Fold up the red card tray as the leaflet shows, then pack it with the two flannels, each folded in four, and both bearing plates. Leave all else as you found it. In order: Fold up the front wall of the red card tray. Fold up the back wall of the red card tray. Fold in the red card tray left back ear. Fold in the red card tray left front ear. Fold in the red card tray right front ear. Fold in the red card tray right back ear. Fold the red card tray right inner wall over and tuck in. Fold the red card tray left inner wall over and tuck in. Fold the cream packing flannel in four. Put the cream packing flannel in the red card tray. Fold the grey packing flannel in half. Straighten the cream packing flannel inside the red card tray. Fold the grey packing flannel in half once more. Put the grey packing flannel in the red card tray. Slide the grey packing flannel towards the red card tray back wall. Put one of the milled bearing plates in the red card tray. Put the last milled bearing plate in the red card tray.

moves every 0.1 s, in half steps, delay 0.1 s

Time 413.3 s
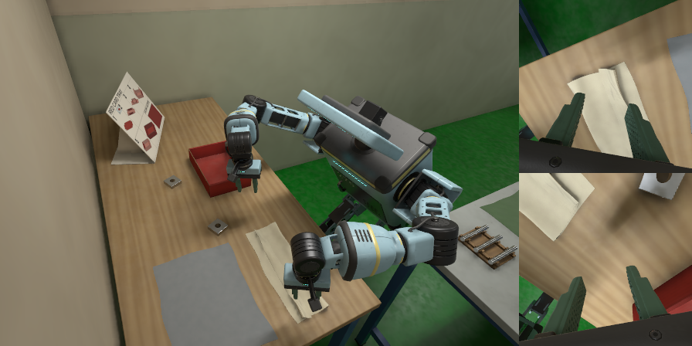C539 R503685458516599507402514516047e504642529 L545691360515599508402514516047e613635366

L500502500
R501500498500500500497 L502500501498498499497
R505500492499496502500 L503500502497494501500
R514502483498490503496 L505502503498490503500
R521504475497486505500 L508504503498488503500
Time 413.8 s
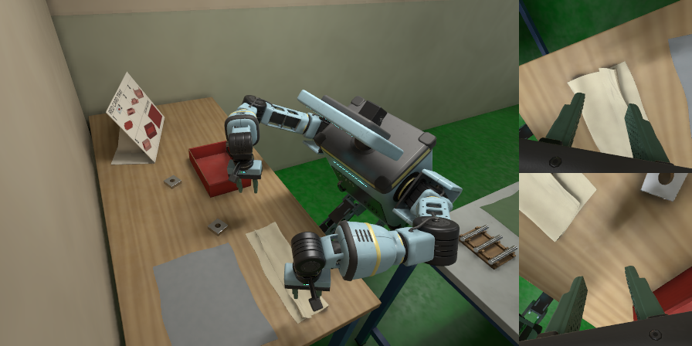C539 R503685456515599507402514514041e505642528 L545692360515599507402514513047e614635365

R523508472496484507495 L509504504497484505500e520502487
R524512470495482508500 L509506504494482506491e524512482
R528516468495480508495 L511510505494480506487e525516480
R529522467496478507500 L510516507496478507500
R529528467494478506496 L511518505496476507496
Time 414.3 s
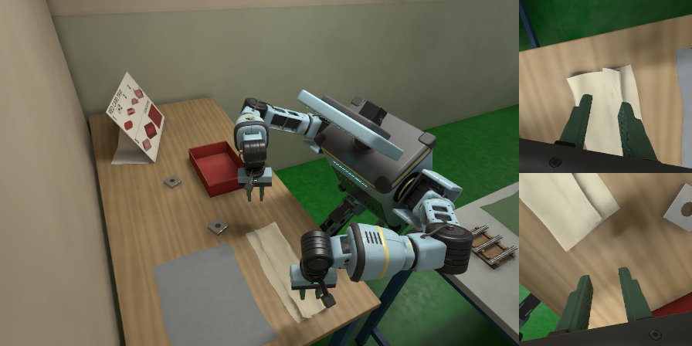C539 R511689447506600504400506494030e506642521 L548694362508600505401508493031e621637361

R526534467494478506500 L511522505494476506500e523510487
R526534467496476507497 L510524507494476506497e523520484
R524536470496476507500 L509528504497478505500
R522538474497478505500 L509530504497478505500
R517544478497480505500e503512481 L508532505497480505500
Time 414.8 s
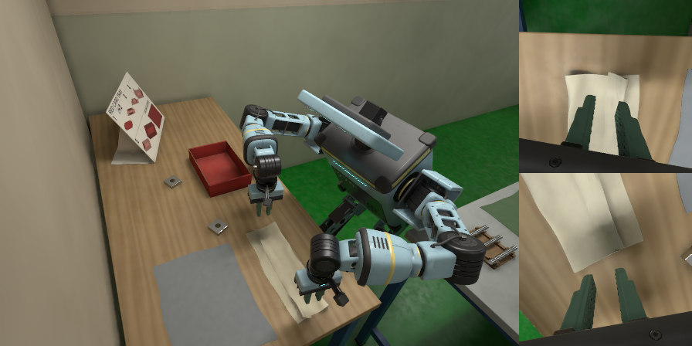C539 R517698439500600501403500474023e506646515 L551700363503600502404503473024e626640358

R515550481498480503497 L508532503497482505496
R513550484498482503500 L506540502497484505500
R512550486499486502500 L503544502497486505500
R508544488499488502500 L503544502498488503500
R505534492499490502500 L503536502499492502500
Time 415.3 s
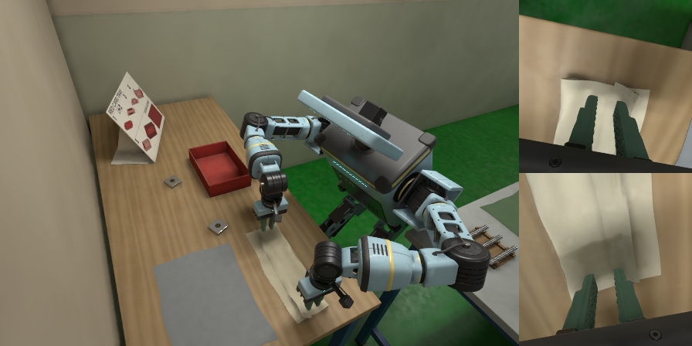C539 R521711434497600499409497459020e507651510 L552711364498600499409498458020e630644356

R502520497 L502520501
L500506500
hold
L500500500
hold
R500502500 L500502500
hold
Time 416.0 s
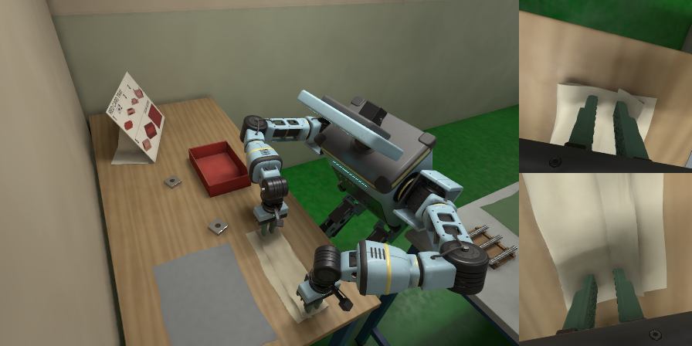C539 R521715434497600499410496456020e507654509 L553715364498600498410497456020e630646355

R500502500 L500502500
R500502500 L500502500
R500504500 L500504500
hold
R500504500 L500502500
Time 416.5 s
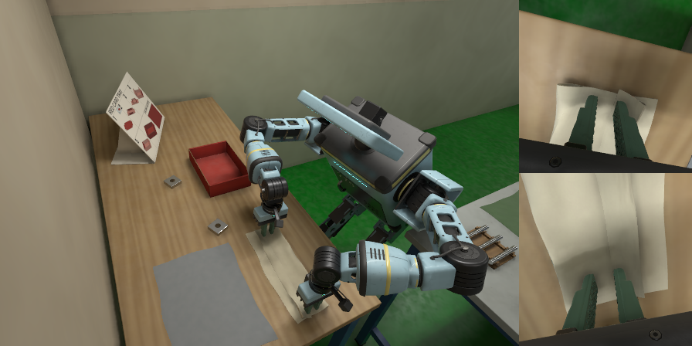C539 R521716434497600499410497456020e507654508 L553716364498600498410497456020e630646355

L500502500
R500502500
R500502500 L500502500
hold
hold
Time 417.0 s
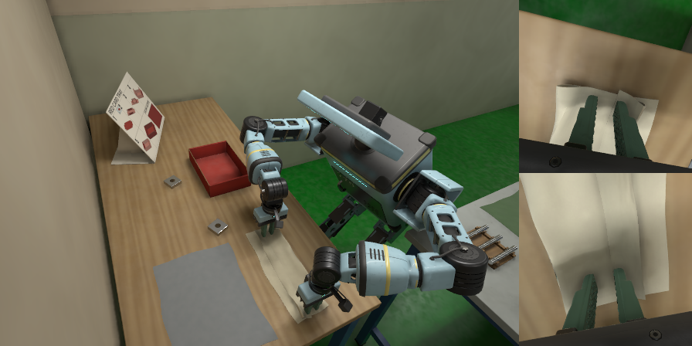C539 R521716434497600499410497456020e506655508 L553716364498600498410497456020e630646355

R500500500500500500497
R500500500500500500509
hold
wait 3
R500502500 L500502500
R500504500 L500504500
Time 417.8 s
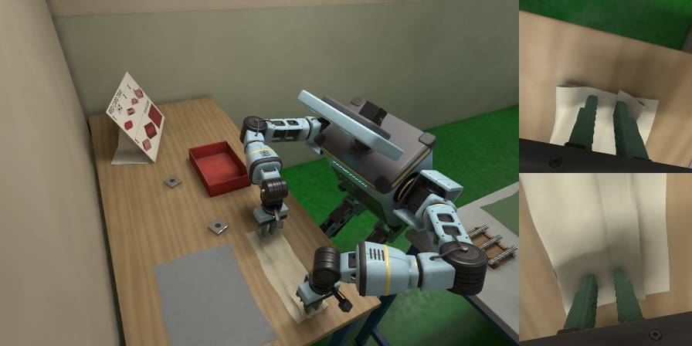C539 R521716434497600499410497456019e506655508 L553716364498600498410497456020e630646355

R500506500 L500508500
R500506500 L500508500
R500506500
hold
L500504500
R500504500
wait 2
R498502499500500500505 L498502499500498500505
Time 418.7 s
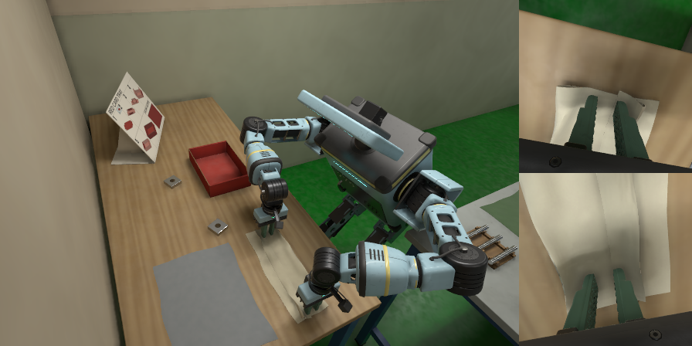C539 R521717434497600499410496456020e506655508 L553717364497600498410497456020e629647355

R497502498 L497502498
R494504498500500500507 L495504497501500498507
R494502498 L495502497
R494502498501500498505 L495502497500500500505
R495502497 L494504498500500500500
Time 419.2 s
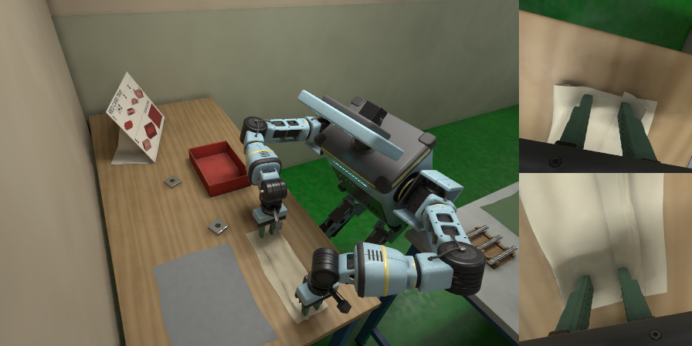C539 R520717433497600499410497456035e506656508 L552717363498600499411497455035e628647355

R495502497500500500505 L494502498501500498505
R495502497 L495502497
L497504498
R498504499
hold
hold
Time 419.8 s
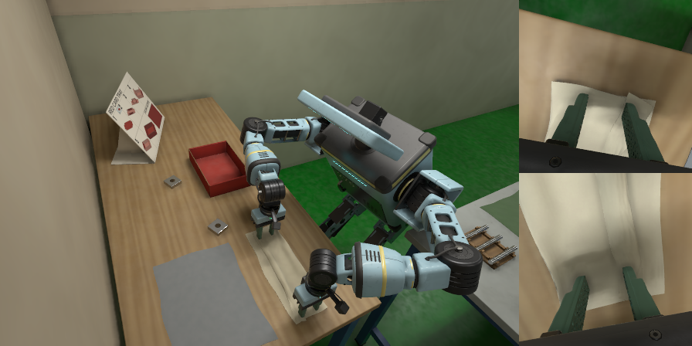C539 R519717433497600499410497456039e507656508 L551717363498600499410498455040e627647355

R497502498500500500505 L498504499500500500505
R495502497 L497502498
R495502497501500498506 L495502497500500500508
R494502498 L495504497
R495502497500500500505 L495504497501500498505
R495502497 L495502497
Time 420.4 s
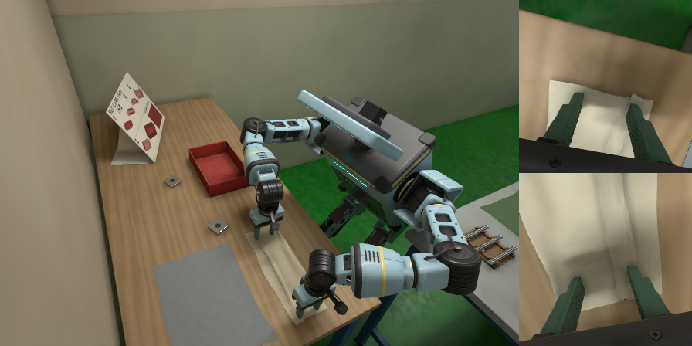C539 R518717432498600500410498456054e507656507 L550717362498600499410498455054e626647356

R495502497500500500505 L495502497500500500506
R493502496 L495502497
L496502499
hold
L498502499
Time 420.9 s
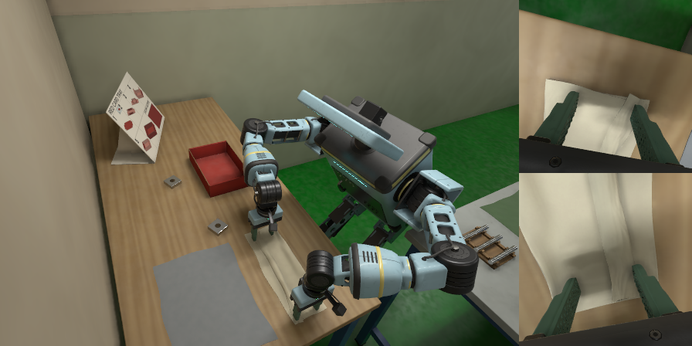C539 R517717432498600500410498456060e507656507 L549717362499600499410498455060e625647356

hold
hold
L498502499501500498506
L497502498
R498504499 L497502498
hold
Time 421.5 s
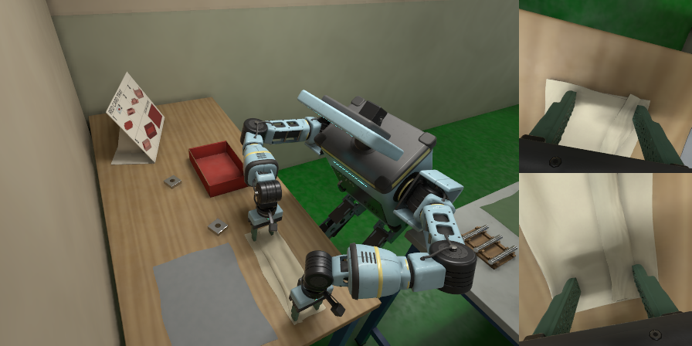C539 R517717432498600500410498456060e507656507 L548717361499600500410499455066e624648356

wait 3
R500502500500500500500
R500502500501500498500 L498502499501500498500
R498502499501500498490 L497502498501500498490
R494502498501500498490 L495502497
R491502496500500500490 L492502497500500500490
R491502496500500500490 L491502496
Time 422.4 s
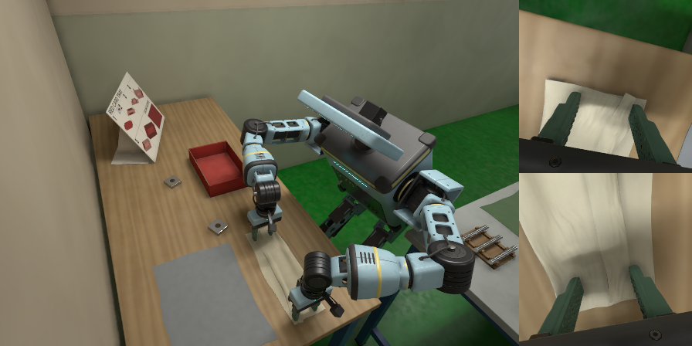C539 R517717431499600500410500456050e507657507 L547717361500600500410500455056e623648356

R491502496500500500490 L491502496500500500490
R492502495500500500494 L492502495
R492502495500500500490 L492502495501500498490
R491502496500500500490 L490502493
R491502496500500500490 L491502496500500500490
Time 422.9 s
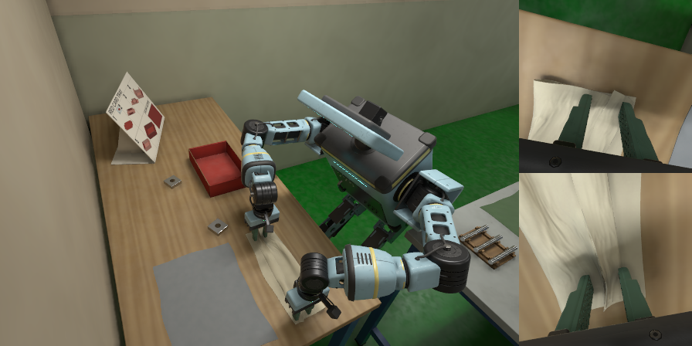C539 R514717430499600500410500456030e507657506 L545717360500600500410500455029e621648357

R491502496 L491502496500500500490
R492502495500500500490 L491502496500500500490
R492502495500500500490 L489502495500500500491
R495502497 L493502496
R496502499
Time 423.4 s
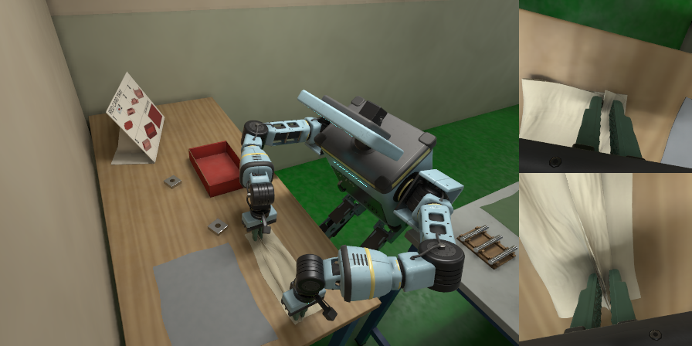C539 R512717429500600500410500456011e508658505 L542717359500600500410500455011e618649358

L498502499
R498502499
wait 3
R500502500500500500507 L500502500500500500507
R502502501 L504502501
R505502503500500500509 L506502502500500500507
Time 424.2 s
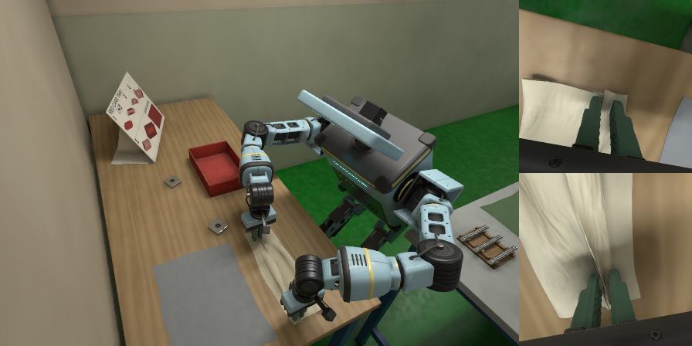C539 R512717429500600500410500456017e508658505 L542717359500600500410500455018e619649358

R505502503 L506502502
R505502503499500502506 L505502503499500502506
R508502503 L505502503
R505502503500500500506 L505502503500500500506
R505502503 L506502502
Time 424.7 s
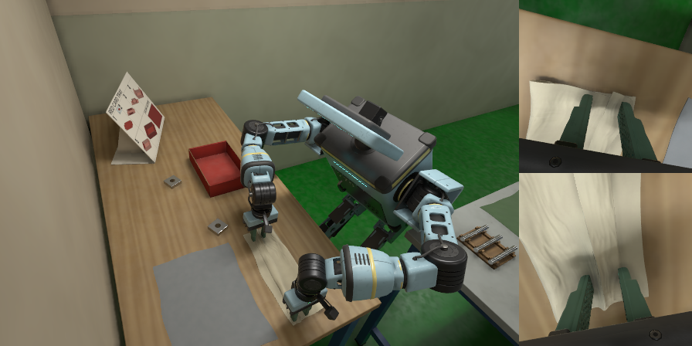C539 R513717430499600500410499456029e507658506 L544717359499600500410499455030e620649357

R505502503 L504502501
hold
hold
hold
R500502500500500500504 L500502500500500500504
R502502501
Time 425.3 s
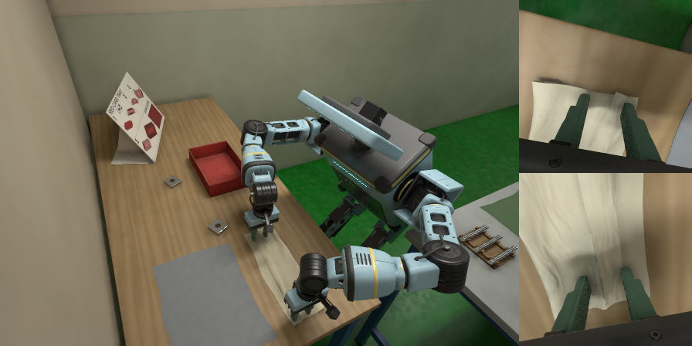C539 R514717430499600500410499456035e507658506 L544717360499600500410499455036e621649357

R505500503500500500509 L500502500500500500505
R505502503
R503500502502500497500 L500502500501500498500
R502498501504500491500 L500500500503500492500
R501500498505500489500 L500500500504500491500
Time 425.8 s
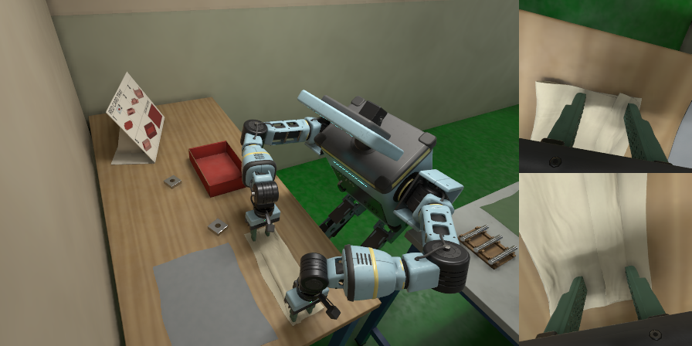C539 R515717431501600501410501456045e507658506 L545717360500600500411500455045e620649357

hold
R498502499501500498494 L498502499501500498494
R497502498 L497502498
R494502498501500498493 L494502498501500498494
R492502497 L492502497
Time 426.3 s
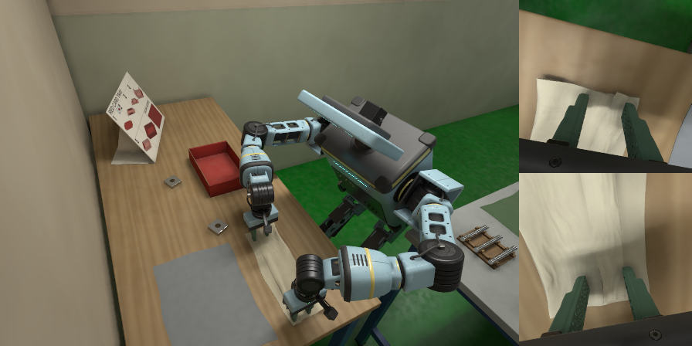C539 R515717431505600503410505456033e507659505 L544716359504600502411504455034e618649358

R493502496501500498491 L492502497501500498494
R493502496502500497500 L493502496
R493502496502500497496 L493502496501500498494
R493502496502500497500 L493502496502500497500
R494504498501500496494 L495502497502500497495
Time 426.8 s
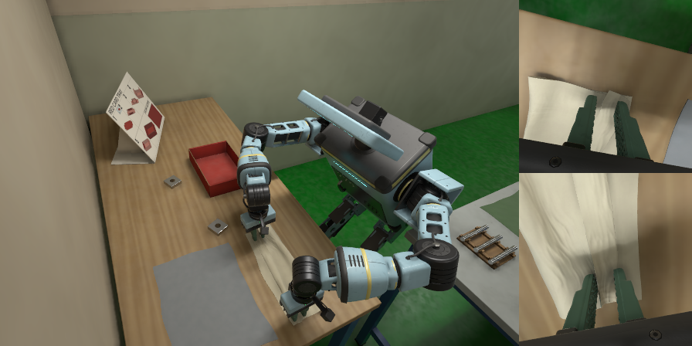C539 R513717430507600504411508456020e508660503 L542716359505600503411506455021e615650359

R494502498501500496500 L495502497
R494502498 L494502498499500497500
L497502498
hold
hold
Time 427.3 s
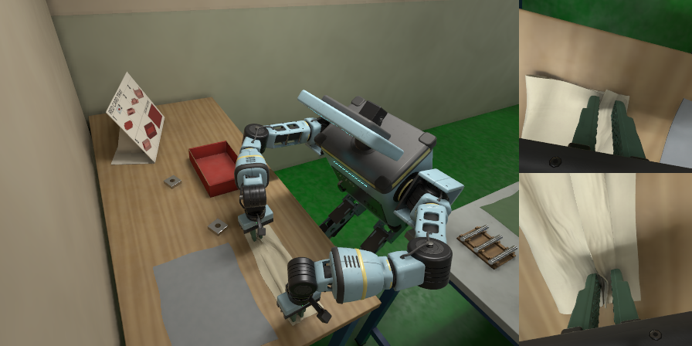C539 R512717429510599505411511456014e508660503 L541716358508600503411508455016e614650360

L498502499501500498494
L497502498
L495502497500500500496
L495502497
L494504498500500500497
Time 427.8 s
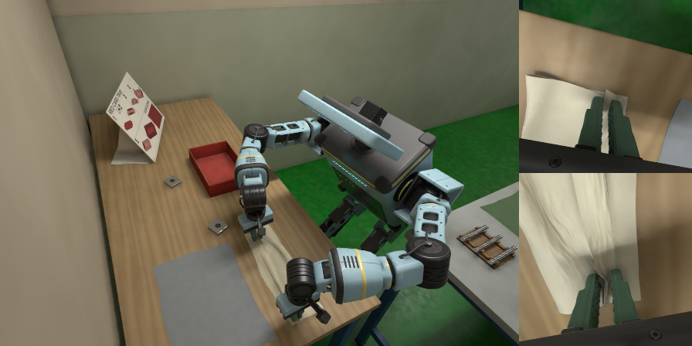C539 R512717429510599505411511456014e508660503 L541716358508600503411509455008e613650361

hold
L498508499
L499506497500500500505
hold
L500504500500500500497
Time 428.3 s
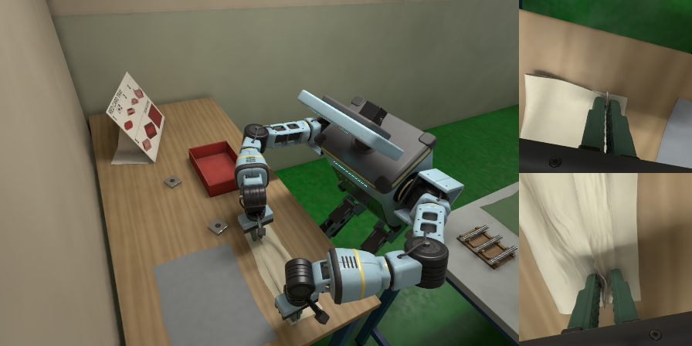C539 R512717429510599505411511456014e508660503 L540716358508600504411509456005e612651361

L500502500
L500502500500500500505
R500500500
hold
L498500499
hold
